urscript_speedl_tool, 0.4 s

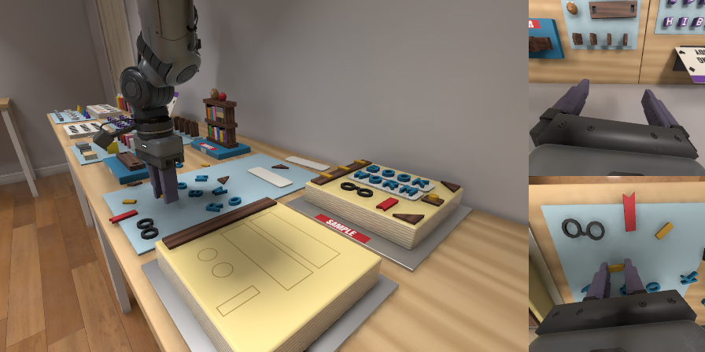R -205 246 497, 0 100 0, -76 0 65, 27. L -308 20 1225, 0 100 0, -50 0 87, 94. Base. Camera 287, 0 39 92, 100 1 0

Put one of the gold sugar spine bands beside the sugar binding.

speedl(in_tool([-0.053, -0.166, -0.069, 0.00, 0.00, 0.15]), a=5) # right
rq_move(191) # right
speedl(in_tool([0.000, 0.000, 0.000, 0.00, 0.00, 0.00]), a=5) # left
rq_move(0) # left
set_base([0.000, 0.000, 0.000])
